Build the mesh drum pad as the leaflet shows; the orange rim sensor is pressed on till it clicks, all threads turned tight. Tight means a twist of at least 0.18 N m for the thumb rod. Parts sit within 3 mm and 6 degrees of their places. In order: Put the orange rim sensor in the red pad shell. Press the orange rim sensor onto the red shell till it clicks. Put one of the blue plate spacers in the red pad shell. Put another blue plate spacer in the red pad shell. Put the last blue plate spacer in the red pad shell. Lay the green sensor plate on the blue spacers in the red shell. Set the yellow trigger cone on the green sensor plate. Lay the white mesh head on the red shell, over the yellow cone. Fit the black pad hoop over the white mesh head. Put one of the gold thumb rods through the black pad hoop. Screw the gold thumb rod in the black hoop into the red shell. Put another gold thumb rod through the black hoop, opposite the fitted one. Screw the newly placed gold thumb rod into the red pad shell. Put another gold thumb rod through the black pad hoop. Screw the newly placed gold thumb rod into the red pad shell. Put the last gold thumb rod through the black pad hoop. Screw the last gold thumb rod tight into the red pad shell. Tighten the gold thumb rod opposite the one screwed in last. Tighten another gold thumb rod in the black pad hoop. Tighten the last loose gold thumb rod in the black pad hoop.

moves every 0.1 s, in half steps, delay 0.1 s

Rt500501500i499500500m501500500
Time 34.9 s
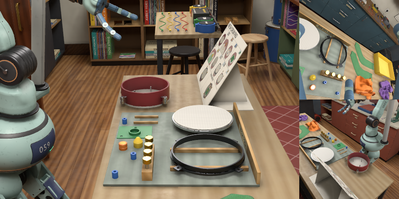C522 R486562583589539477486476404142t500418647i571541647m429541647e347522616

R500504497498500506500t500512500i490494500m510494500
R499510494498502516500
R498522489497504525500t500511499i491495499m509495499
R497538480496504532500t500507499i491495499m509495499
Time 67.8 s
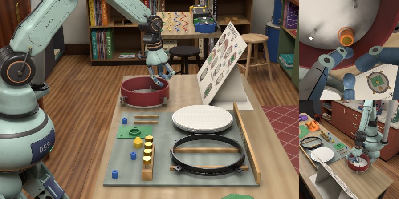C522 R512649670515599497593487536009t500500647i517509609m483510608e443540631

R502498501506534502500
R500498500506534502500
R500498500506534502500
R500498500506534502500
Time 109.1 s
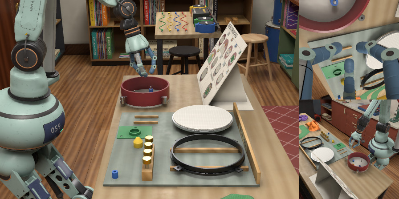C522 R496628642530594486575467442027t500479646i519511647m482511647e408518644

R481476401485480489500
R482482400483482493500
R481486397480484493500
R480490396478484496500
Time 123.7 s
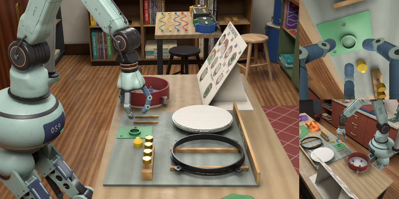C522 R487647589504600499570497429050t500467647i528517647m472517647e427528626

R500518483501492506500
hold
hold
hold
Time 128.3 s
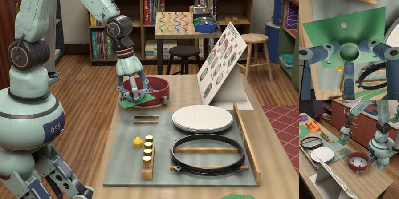C522 R489637604521597490591477467035t500475646i523513646m477513646e416521636

R507490575492466487500
R506492579494466488500
R507492582496464492500
R508496583497464498500
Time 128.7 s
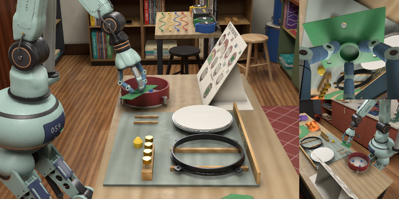C522 R490635621533594491594466492035t500475646i523513646m477513646e409518641

R510498584496464502500
R510502584498464506500
R510504584498462509500
R509506576499466514500
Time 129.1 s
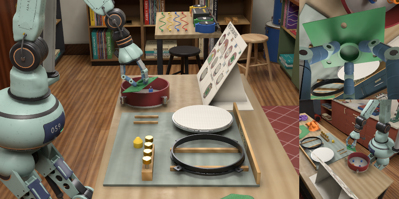C522 R492635639532595497593469519035t500475646i523513646m477513646e407518642

R510506574498466516500
R510510572499466519500
R509512566497468520500
R508514563496470522500
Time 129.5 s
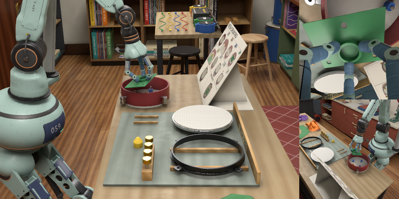C522 R493637655520598501588481543035t500475646i523513646m477513646e414519644

R507516558496470522500
R508522553497468520500
R508526546496470519500
R505526531497476515500
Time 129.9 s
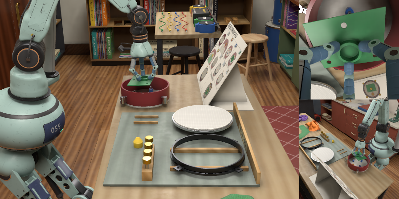C522 R494641667504600501578496563035t500475646i523513646m477513646e426524648

R501522518498482509500
R500512507500490503500t500512495m514492494
R499504502502496501500
hold
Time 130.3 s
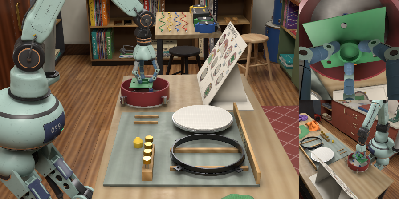C522 R495645671498600499570502571035t500475646i523513646m477513646e432527651

hold
R501514498
R501528498
R501536498
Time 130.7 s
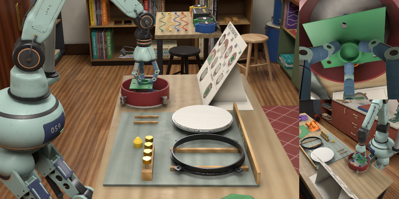C522 R495647670498600500570502571035t500475646i523513646m477513646e433528651

R500534500
R500526500
R498520499
R500516500
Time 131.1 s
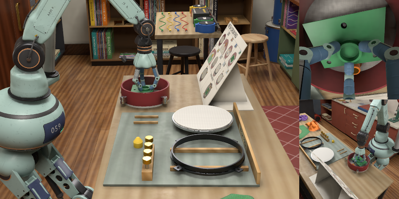C522 R495654670498600500570502571035t500475646i523513646m477513646e437530652

R500510500
R500506500
hold
hold
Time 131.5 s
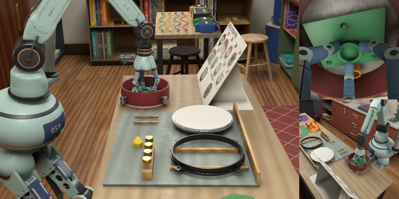C522 R495656670498600500570502571035t500475646i523513646m477513646e439531652

hold
Rt500506498i492496497m507496497
Rt500499500i499500500m501500500
Rt500498500i502501500m498501500
Rt500496500i504502500m497502500
Rt500494500i505503500m495503500
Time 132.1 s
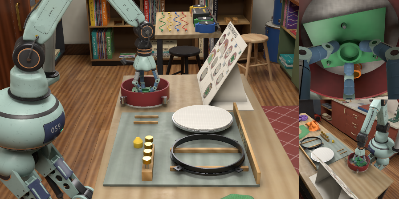C522 R495656670498600500570501571039t500473646i524514647m476514646e439531652

Rt500494500i505503500m495503500
Rt500496500i503501500m497502500
hold
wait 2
R500478500t500505500i496498500m504498500
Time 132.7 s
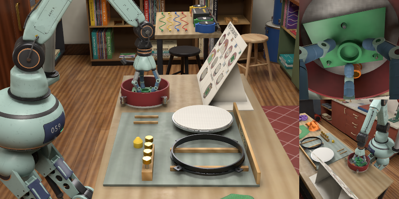C522 R495656670498600500570501571050t500467646i529516647m471517646e439531652

R500454500
R499434494501504496500i496498500m504498500
R499426487502510491500i497499499
R498438469503516485500t500506499i492496498m507496498
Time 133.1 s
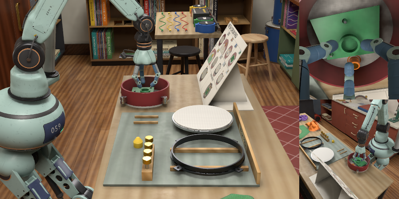C522 R495647670499600500571500570042t500472646i526514646m474515646e433528651

R494460451504522478500t500502499i497499499m503498499
R495474436505524474500t500499501i501500501m500500501
R493480428503524472500m497501501
R492484422501524471500t500498501
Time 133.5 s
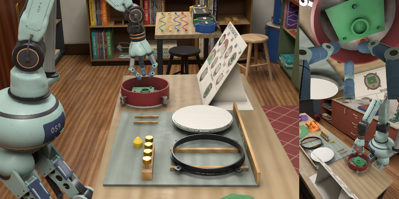C522 R495637660515599502580487559034t500474646i522513645m478513646e419521646

R492486420500524473500
R494488411499526472500
R493492405496526475500
R493494398495528479500
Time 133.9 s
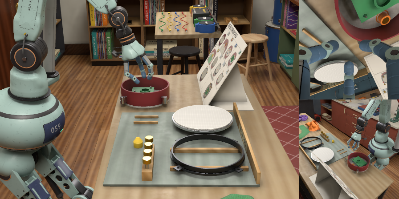C522 R494634643536593499584468543039t500472647i524513647m476514646e408518643

R493496395496528485500
R494500394497528490500
R495502389498528496500
R496504390499528504500
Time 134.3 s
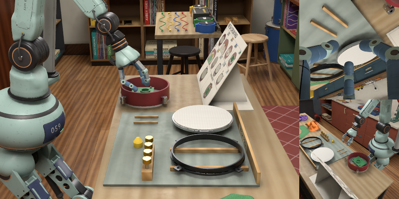C522 R493633620546588489587458526039t500472647i524513647m476514646e405517642

R496506390501530508500
R497510393505528514500
R497512393509528519500
R498516402513528522500
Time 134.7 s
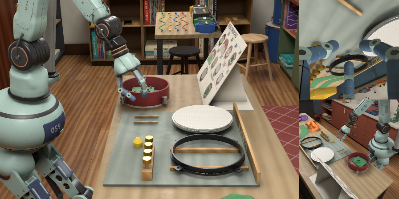C522 R492634597538591482593463506039t500472647i524513647m476514646e412519637

R499520410515526523500
R497522416517524525500
R498526422518524523500
R500532433517524520500
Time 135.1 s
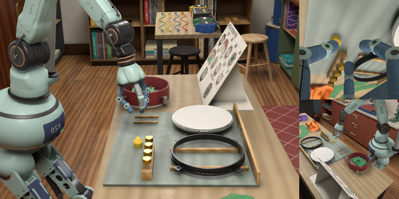C522 R491638577518598488597480484039t500472647i524513647m476514646e424526626

R501540441516522519500
R499542457513520517500
R499536474509514512500
R500522490504508505500
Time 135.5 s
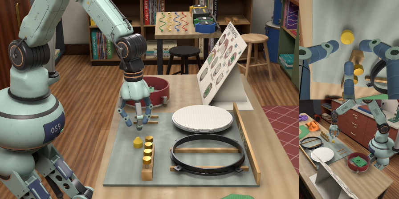C522 R491646565502600498594497467039t500472647i524513647m476514646e434537613

hold
hold
hold
R500528503501500498500
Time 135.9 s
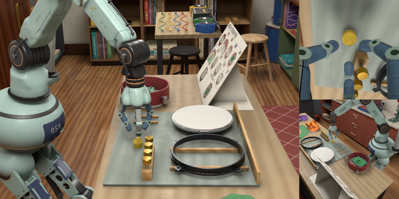C522 R491649563500600500593500464039t500472647i524513647m476514646e436539611

R500552507
R501556506
R500542503
R499524502
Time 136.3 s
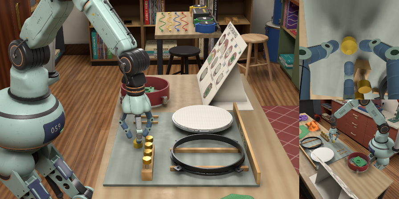C522 R491657564500600500593500464039t500472647i524513647m476514646e439542609

R500508500
hold
R500500500
Rt500506500i495498500m504498500
hold
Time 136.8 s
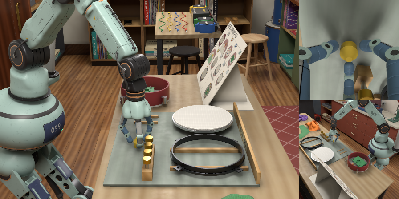C522 R491660564501600500593500464039t500472647i524513647m476514646e440543608

Rt500506500i495498500
Rt500506500i495497500m504498500
Rt500506500i495497500m504498500
Rt500501499i499499499m501499500
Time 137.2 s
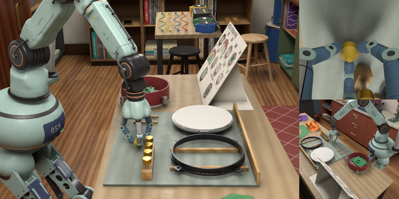C522 R491660565501600500593500464029t500479647i519511647m479512646e440543608

Rt500504498i495497497m504498498
Rt500507496i491495495m508495496
hold
hold
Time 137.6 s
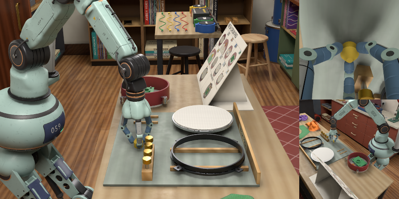C522 R491660565501600500593500464026t500480647i518511646m480511646e440543608

hold
hold
R500498500
R500490500
R500480500
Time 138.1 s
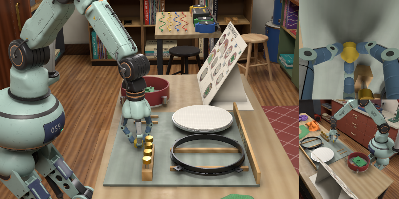C522 R491660565501600500593500464026t500481646i518511646m480511646e440543608

R500466500
R500454500
R500448500
R501450498
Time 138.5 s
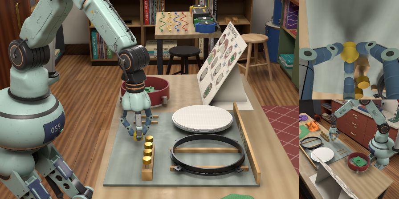C522 R491652565501600500593499464026t500481646i518511646m480511646e437540610

R501470498
hold
hold
hold
R500486510497492498500
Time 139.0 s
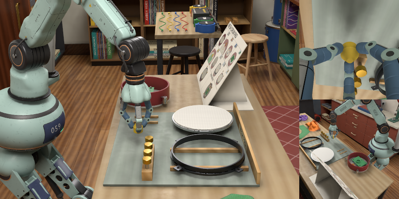C522 R491646564501600500593500464026t500481646i518511646m480511646e435538612

R499470522492484491500
R499464539486480485500t500506498m509496496
R501468553484476481500
R501472563483474480500
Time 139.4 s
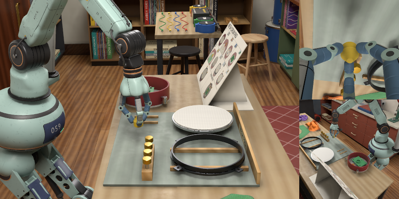C522 R491642569507600495596492473026t500481646i518511646m480511646e431532618

R501478570483474480500
R502482576483474480500
R502484578483474480500
R502486588484472481500
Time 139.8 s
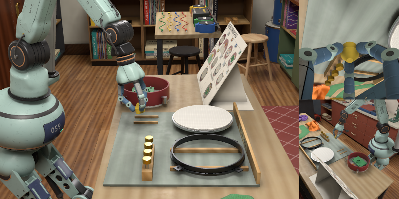C522 R492637583524596485597475494026t500481647i518511646m481511646e420523630

R502488596489470482500
R503490604492468484500
R505494605493468490500
R507496609496466495500
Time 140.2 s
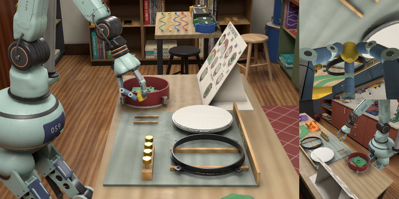C522 R492634603541590483591462518026t500481647i518511646m481511646e409518639

R507498609498466499500
R505502611501466506500
R508504610502466514500
R509506606503468520500
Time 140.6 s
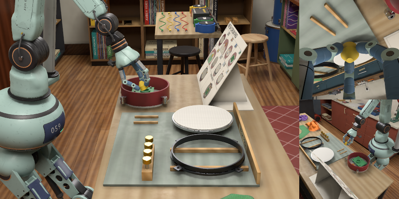C522 R493634627545589491583462541026t500481647i518511646m481511646e404517642

R509508599503470522500
R507510592502470524500
R506512586500470527500
R508514580499472529500
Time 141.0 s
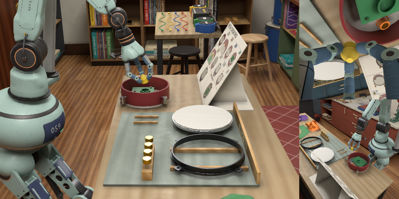C522 R494635648532595500576474560026t500481647i518511646m481511646e410518643

R508518573497474528500m507495497
R507522568497472525500
R506526559497472525500
R504526542497476520500
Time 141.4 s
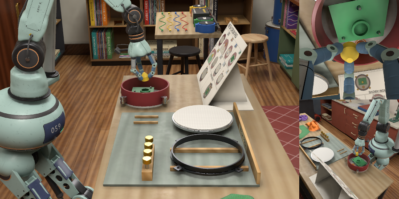C522 R495639664512599502566490575026t500481647i518511646m481511646e422522647

R504524525498482513500
R500514510
hold
hold
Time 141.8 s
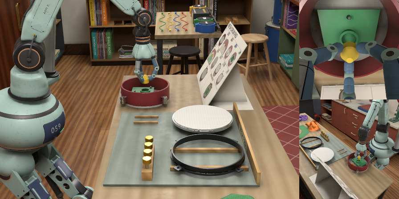C522 R495643671501600500556499583026t500480647i518511646m481511646e430526651

hold
R501518498499500502500
R500534497
R498536499499500502500
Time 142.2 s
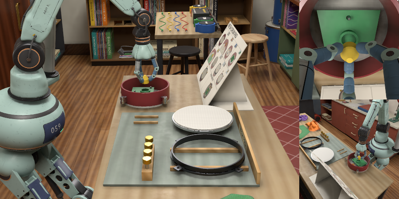C522 R495645670501600500556499583026t500480647i518511646m481511646e431527651

R498528499
R500516500
hold
hold
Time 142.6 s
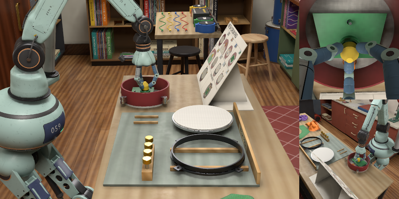C522 R495651670500600500556500583026t500480647i518511646m481511646e435529652

hold
R500504500499500502500
R500508500
R500510500
R500512500
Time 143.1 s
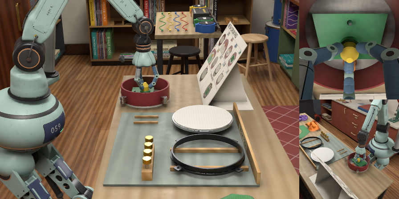C522 R495652670500600499556501583026t500480647i518511646m481511646e436529652

hold
hold
hold
Rt500505498i494497498m506497497
Rt500502499i498499499m502499499
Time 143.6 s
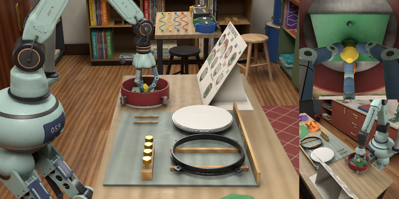C522 R495653670500600499556501583026t500480647i518511646m481511646e437530652

Rt500499500i501501500m499500500
Rt500497500i503501500m497501500
Rt500495500i504502500m496502500
Rt500492500i505503500m494504500
